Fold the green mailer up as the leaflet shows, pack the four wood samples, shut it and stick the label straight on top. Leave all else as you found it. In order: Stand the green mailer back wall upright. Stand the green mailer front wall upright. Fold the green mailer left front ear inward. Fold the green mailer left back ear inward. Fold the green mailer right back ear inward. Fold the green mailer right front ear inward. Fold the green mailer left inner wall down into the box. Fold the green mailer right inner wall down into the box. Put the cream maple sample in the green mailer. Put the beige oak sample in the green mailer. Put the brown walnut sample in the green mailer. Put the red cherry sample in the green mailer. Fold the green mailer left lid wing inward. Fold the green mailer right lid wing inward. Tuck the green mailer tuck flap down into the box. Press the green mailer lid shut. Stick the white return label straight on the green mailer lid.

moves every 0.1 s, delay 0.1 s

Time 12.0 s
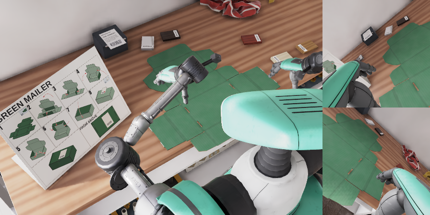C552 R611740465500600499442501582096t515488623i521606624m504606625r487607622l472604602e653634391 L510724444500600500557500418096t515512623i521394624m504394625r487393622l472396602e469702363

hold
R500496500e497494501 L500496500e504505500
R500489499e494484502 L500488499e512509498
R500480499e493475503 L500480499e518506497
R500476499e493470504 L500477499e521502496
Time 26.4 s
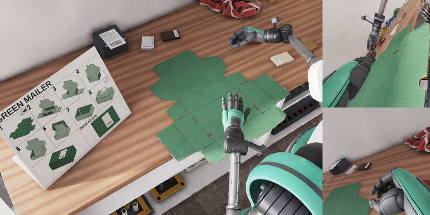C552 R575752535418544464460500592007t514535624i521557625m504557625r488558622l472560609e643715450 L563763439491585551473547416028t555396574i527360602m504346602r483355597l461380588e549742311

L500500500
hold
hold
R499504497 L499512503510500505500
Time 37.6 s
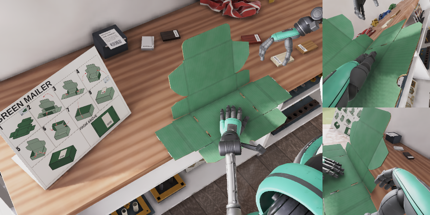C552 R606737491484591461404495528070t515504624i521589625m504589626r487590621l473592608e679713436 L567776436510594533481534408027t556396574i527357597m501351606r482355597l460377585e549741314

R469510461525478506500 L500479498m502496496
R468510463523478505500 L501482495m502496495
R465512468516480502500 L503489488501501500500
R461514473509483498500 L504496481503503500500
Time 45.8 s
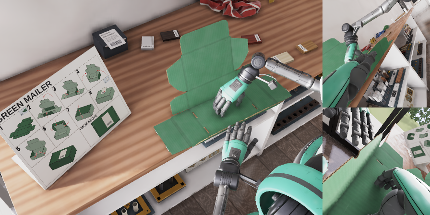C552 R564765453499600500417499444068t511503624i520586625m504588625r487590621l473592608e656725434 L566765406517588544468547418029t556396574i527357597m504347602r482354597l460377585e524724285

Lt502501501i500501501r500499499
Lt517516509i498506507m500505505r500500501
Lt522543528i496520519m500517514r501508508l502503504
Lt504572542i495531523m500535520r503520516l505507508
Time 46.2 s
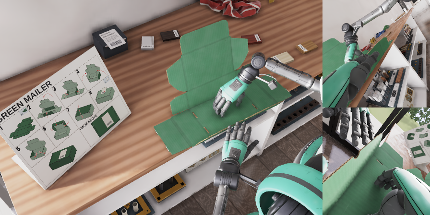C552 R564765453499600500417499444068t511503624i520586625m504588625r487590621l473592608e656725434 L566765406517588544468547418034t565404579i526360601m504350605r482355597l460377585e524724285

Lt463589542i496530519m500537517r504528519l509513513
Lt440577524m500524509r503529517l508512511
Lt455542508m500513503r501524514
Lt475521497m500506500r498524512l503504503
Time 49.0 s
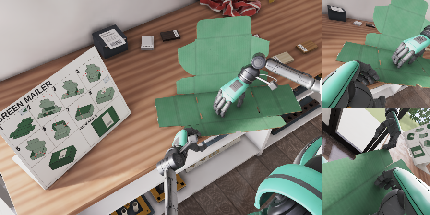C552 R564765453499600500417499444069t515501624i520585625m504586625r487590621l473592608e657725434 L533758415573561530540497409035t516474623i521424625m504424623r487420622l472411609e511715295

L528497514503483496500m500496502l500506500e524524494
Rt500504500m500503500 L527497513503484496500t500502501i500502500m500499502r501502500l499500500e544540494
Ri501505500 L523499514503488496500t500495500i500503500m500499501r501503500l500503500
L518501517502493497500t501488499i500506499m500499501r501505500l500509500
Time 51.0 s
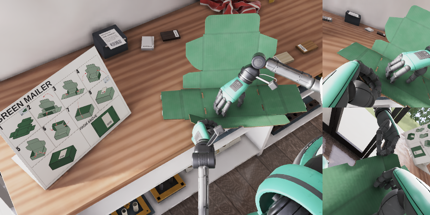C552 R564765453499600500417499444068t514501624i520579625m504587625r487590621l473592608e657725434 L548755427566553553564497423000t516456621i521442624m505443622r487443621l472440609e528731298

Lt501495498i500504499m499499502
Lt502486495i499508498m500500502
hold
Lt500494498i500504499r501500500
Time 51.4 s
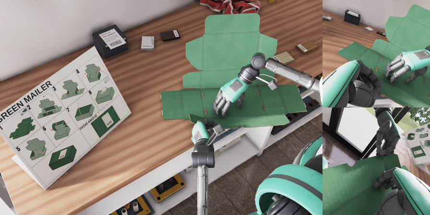C552 R564765453499600500417499444067t514501624i520579625m504587625r487590621l473592608e657725434 L548756428567553552563497423000t516454620i521444624m505444622r487445621l472442609e527731298

Lt500503502i500501500m499497503l500501500
Lt499508503i500499501m499496503
Lt500506502r500500501l500502500
Lt500499500i500502500m499498503r501501501
Lt501489496i500506498m500500502r501501501
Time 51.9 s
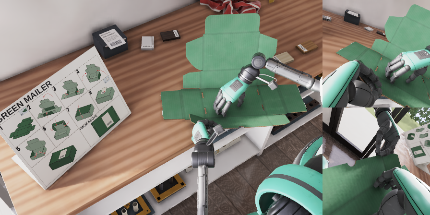C552 R564765453499600500417499444067t514501624i520579625m504587625r487590621l473592608e657725434 L548756428567553552563497422000t515459623i521443625m505445622r487445621l472443610e527731298

Lt502485494i500508497m500501501
Ll500501500
L506501504501502500500t500499500i500502499m500498502r500498501
Lt500505502i500499500m499496502
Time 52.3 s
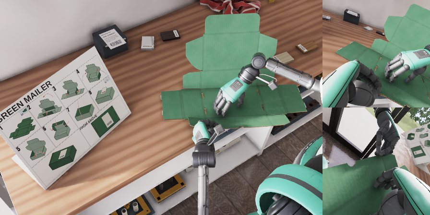C552 R564765453499600500417499444067t514501624i520579625m504587625r487590621l473592608e657725434 L548756428567553552563497422000t516454621i521445624m505447622r488450620l472444609e528731299

hold
Lm499496502l500501500
Lt500497499i500503499m500498502
Lt501489496i499506498m500500501
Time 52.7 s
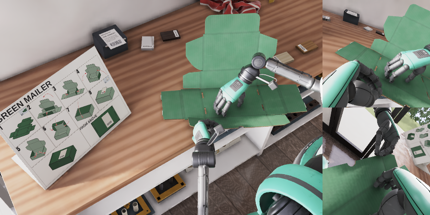C552 R564765453499600500417499444067t514501624i520579625m504587625r487590621l473592608e657725434 L548756428567553552563497422000t516458623i521444624m504446622r487450621l472445610e527731298

Lt502485494i499508498m500501501
Lt502488495m500500501
Lt501498499i500503499m500498501
L505501502t500503501i501500500m500497502
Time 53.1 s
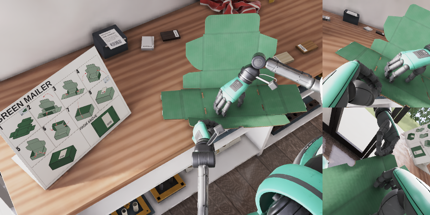C552 R564765453499600500417499444067t514501624i520579625m504587625r487590621l473592608e657725434 L548756428567553552562497422000t515454622i520445625m505447623r487450620l472446609e527731299

L502500495t500508501i501496500m499493502r500494501l499495500
L498498487t500516502i500488501m499489502r499487502l499488500
R501511498500500499500 L493497483501501501500t500520502i500484501m500490501r500486500l499486500
L492495483502501504500m500489501r500485500l501486500
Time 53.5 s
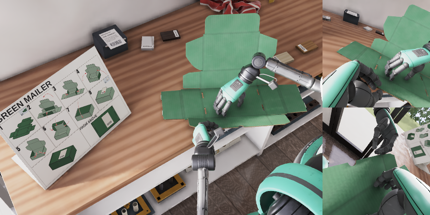C552 R564765453499600500417499444067t514502624i520580625m504588625r487590621l473592608e657725434 L548755424568552551562497421013t515466624i521438625m504438625r487441622l472438610e526729296

R500510498 L497493489504502513500i500494500m500491501l501491500
L504490496507503521500m500495500
L507490499508503525500m500498500
L507490499508503526500
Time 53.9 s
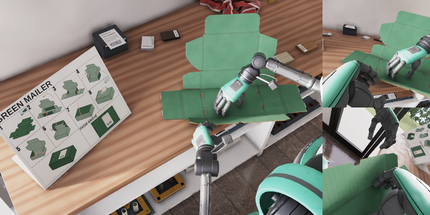C552 R564765453499600500417499444067t514502624i520580625m504588625r487590621l473592608e657725434 L547752420556562554558517420034t515477624i521429626m504429625r487429622l472427610e527728290

L506491499509503526500
L506492500509503526500
L507495504508503526500
L508497508508503526500
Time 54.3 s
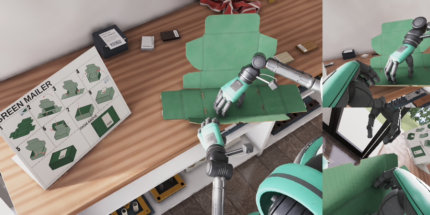C552 R564765453499600500417499444067t514502624i520580625m504588625r487590621l473592608e657725434 L549749420532572561542547422034t515478624i521429625m504429625r487429622l472426610e533731287

L508499510508504525500
L507500509508503525500
L507500509508503526500
L507500508508503523500
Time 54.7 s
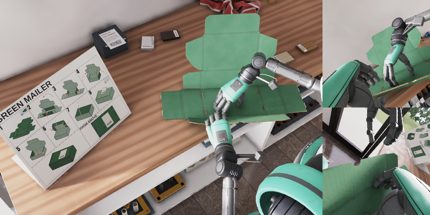C552 R564765453499600500417499444067t514502624i520580625m504588625r487590621l473592608e657725434 L552748424506572569517567428034t515478624i521429625m504429625r487429622l472426610e541735289

L504500505505502514500
hold
L499500501
L499501501
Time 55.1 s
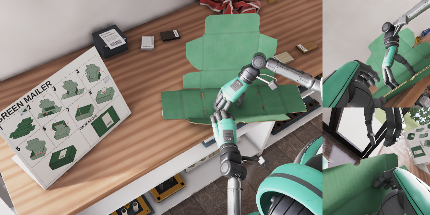C552 R564765453499600500417499444067t514502624i520580625m504588625r487590621l473592608e657725434 L553747425495568573502573432034t515478624i521429625m504429625r487429622l472426610e546737289

R501509498 L498502502499502497500t500496500i500504500m500503500r500504500l500503500
R503503501 L494505505498508490500i500502500m500501500r500505500l500505500
R505497503 L489508508497515483500t501490498i500505499m500503499
R506491506 L486510510496518479500t500499500i500501500m500501500
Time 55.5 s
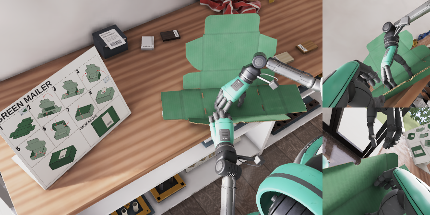C552 R565765454500600500417500444067t515505625i521585625m504589625r487590621l473592608e657725434 L553749427508569572504572431029t515474624i521431625m504430625r487432622l472430610e539735291

R506486507t500499500 L485511510495516480500t500494498i500504499m500502499
R504489505i500501500 L490512511496510487500t499502501i500501501m500502501
R503495502 L498513513498505494500t500497500i500502500m500501500
L505515514t501491498i500505499m500502500
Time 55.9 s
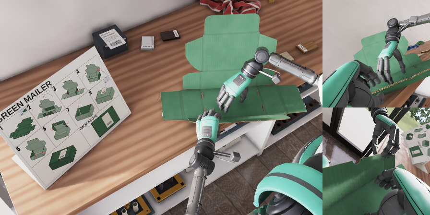C552 R567760456500600500417500444069t515505625i521589625m504589625r487590621l473592608e658723435 L549754431537568564506567426022t515470624i521434625m504433625r487433622l472431610e515721301

L506513514500501499500t500499500i500503500m500504500r500503500l500503500
L504509508t499499501i500504500m500504500r500505500l500506500
Li500503501m500504501r500505500
Lt500498501i500504500m500505500r500505500l500506500
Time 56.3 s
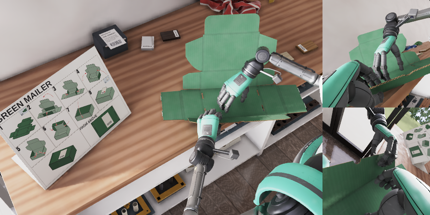C552 R567760456500600500417500444069t515505625i521589625m504589625r487590621l473592608e659723435 L551759436539567563505567426015t515467624i521438625m504437625r487437622l472435610e516723308

R500499500 Lt500496500i500505500m500505500r500505500l500506500
Lt500495500i500506500m500506500r500506500l500506500
Lt500495500i500505500m500505500r500506500l500506500
Lt500495500i500506500m500505500r500501500l500505499
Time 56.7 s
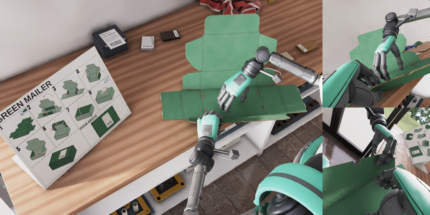C552 R567760456500600500417500444069t515505625i521589625m504589625r487590621l473592608e659723435 L551759436539567563505567426005t515463624i521444626m504443626r487443622l472442610e516723308

Lt500495500i500505500m500506500
Lt501495498i500503499m500501499r501502499l500503500
Lt501487495i499506497m500503498l501500500
Lt502479491i499509495m500504496r501503499l501501500
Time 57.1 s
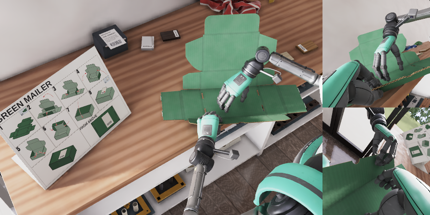C552 R567760456500600500417500444069t515505625i521589625m504589625r487590621l473592608e659723435 L551759435539567563505567426000t515462625i521448626m504445626r488445622l472446610e516723308

Lr500502499l500501499
Lt503477491i499510495m501506498
Li499511495
Lt503479492l500501500
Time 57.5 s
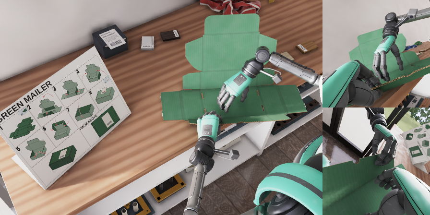C552 R567760456500600500417500444069t515505625i521589625m504589625r487590621l473592608e659723435 L551759436538567563505567426000t515460624i521447625m504446625r487445621l472446609e516723308

Li499512495
L501500498499498500500
L505500491500494500500
R500500500t500496500i500504500m500504500r500504500l500503499 L508500483500489499500
R499500501500501500500t500490500i500510500m500510500r500509500l500507497 L509501479500487499500
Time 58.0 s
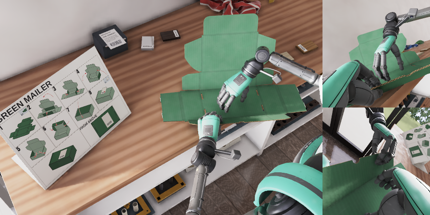C552 R567760456500600500417500444069t515505625i521589625m504589625r487590621l473592608e659723435 L552758434536567564507567426000t515460624i521447625m505446626r487445621l472446609e519725305

R497499503500503500500t500488500i500508501m500512501r500512500l500508496 L509501478500486500500
R493499506500506500500i500506500m500509500r500508500l500507497 L509501480500486500500
R491500508500507500500i500504500r500504500 L509501481500486500500
R493500507500505500500 L510502483500486500500
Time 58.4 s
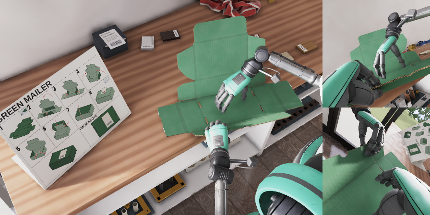C552 R566760458500600499415500448092t515493624i521599626m504601626r487601621l473598606e657723436 L555758426523567570522567429000t515460624i521447625m505446626r487445621l472446609e541736291

R496500504500503500500 L510502483499485500500
L511501484499485500500
L510501486500487500500
L505501492500492500500
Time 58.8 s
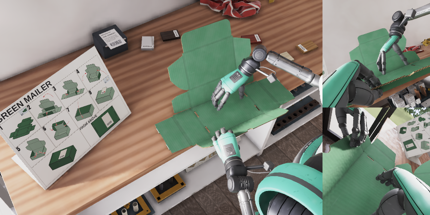C552 R564760460500600499412500453095t515492624i521602625m504602625r487602621l473600605e656723436 L559758419508567573536567435000t515460624i521447625m505446626r487445621l472446609e570738284

L501501497
hold
hold
hold
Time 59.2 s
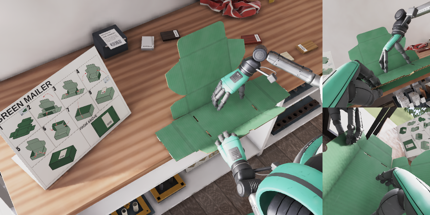C552 R564760460500600499412500453095t515492624i521602625m504602625r487602621l473600605e656723436 L560759417503567574540567437000t515460624i521447625m505446626r487445621l472446609e581736283

hold
R500506500
R500515499500501500500
R500521498
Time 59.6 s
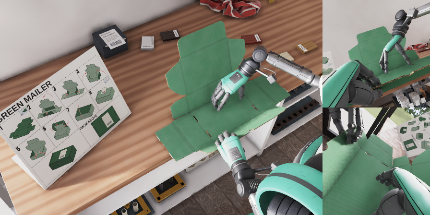C552 R564762460500600499412500453095t515492624i521602625m504602625r487602621l473600605e656723436 L560759417503567574540567437000t515460624i521447625m505446626r487445621l472446609e581736283

R501522497
R501520498501500499500
R502519498m500501502
hold
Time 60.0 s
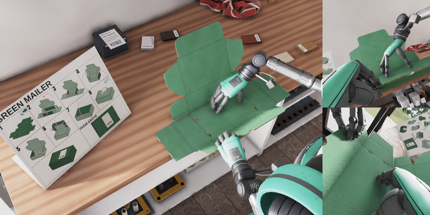C552 R563765459498600501411498454096t514490624i521602626m504600623r487602621l473600605e656725434 L560758417503567574540567438000t515460624i521447625m505446626r487445622l472446609e581736283

Rt501503501
Rm501503503
Rt501504501
Ri500500499m501504503
Rt501505501
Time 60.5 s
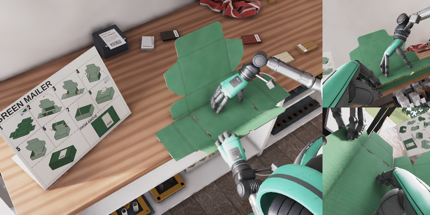C552 R563765459497600501411498454096t515490624i521601626m504600624r487602621l473600605e657725434 L560758417503567574540567438000t515460624i521447625m505446626r487445622l472446609e581736283

Ri499501499m500504503 Lt502481493i499511496
Rt501506502m500505503 Lt501491497i500505498m500503498r500501500l500501500
Ri500503498 Lt500501500i500499500m500499500r500499500l500499500
Ri500505497
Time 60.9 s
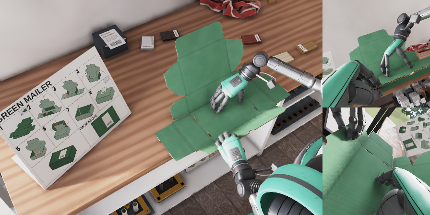C552 R563765459496600501411497454095t515490624i520599626m504600625r487602621l473600605e657725434 L560758417503567574540567438000t515460625i520447626m505445626r487444622l472446610e581736283

Rt501506502i501506497m500506502 Lt500501500i500498500m500498500r500498500l500498500
Ri501507497 Lt500502500i500498500m500498500r500498500l500497500
Rt502506502i501503499 Lt500504500i500496500m500496500r500496500l500496500
Lt501508500i500492500m500493500r500492500l500491500
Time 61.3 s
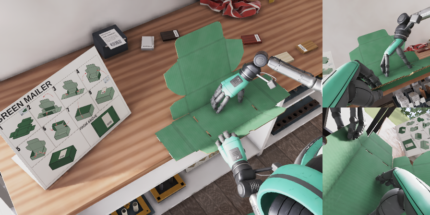C552 R563765459496600501411497454094t515492624i521601626m504601626r487602621l473600605e657725434 L560758416503567574540567438005t514463625i521444626m505443626r487442622l472443610e581736283

Ri500501499m500506501 Lr500495500l500493500
Lt500504500l500494500
Rt501504501i500504499m500503500
Rt500507502i500502500m499500500
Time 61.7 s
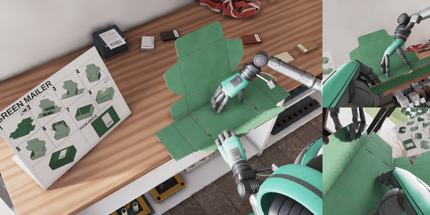C552 R564765459496600501411497454093t515492624i521598626m504601626r487602621l473600605e657725434 L560758416503567574541567438018t515470625i521437626m505436626r487436622l472435610e581736283

Rt500512502i500499500m500498500 Li500501500m500501500l500501500
Rt501510502 L501496494t500501500i500499500m500500499r500499500l500499500
Rt501507502i500499500m500500502 L505488483
Rt501505502 L507486476500502500500
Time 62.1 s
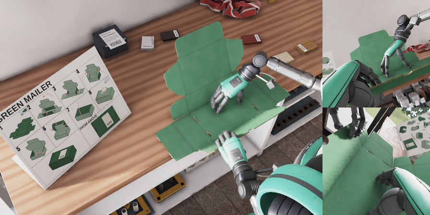C552 R563765459497600501411498454093t515492623i521600626m504600624r487602621l473600605e657725434 L561757414503567574541567438019t515470625i521436626m505437625r487436622l473434610e581735282

Rt501504502i500500501 L507488476499504501500
R502518499t501504501 L506497478499510505500
Rt501504501i500501500m501501502 L505509481498518509500
L505520485498523511500
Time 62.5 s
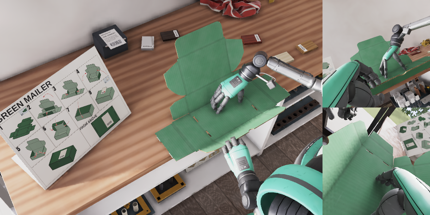C552 R563765459497600501411498454095t514490624i521600626m503600624r487602621l473600605e657725434 L565754403507568573530568433020t515471625i521436626m505436625r487435622l473433610e576730270

L505527489497523511500
Rt501503501 L507536496497522510500
L508546504497520509500
L509551509498519509500
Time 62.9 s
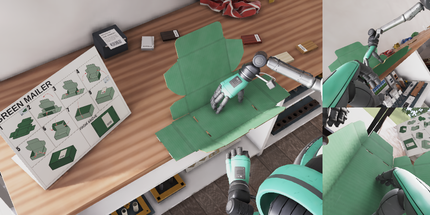C552 R563765459497600501411498454095t514490624i521601626m504600624r487602621l473600605e657725434 L569767399519573566495568427020t515471625i521436626m505436625r487435622l473433610e545726269

L510552510498519509500
L506537507498514506500
L502516504498507503500
hold
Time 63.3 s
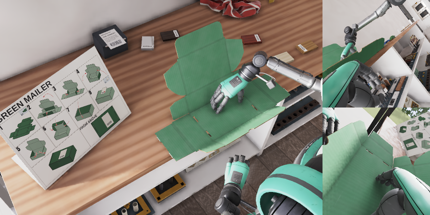C552 R563765459497600501411498454095t514490624i521601626m504600624r487602621l473600605e657725434 L572784401524576560472564429020t515471625i521436626m505436625r487435622l473433610e531728282

L500501502
hold
Lt508497500i501493501m499498501
Lt533482495i502468499m499485505r500492502l499498500
Lt548464481i504446490m499453503r498473503l496489500
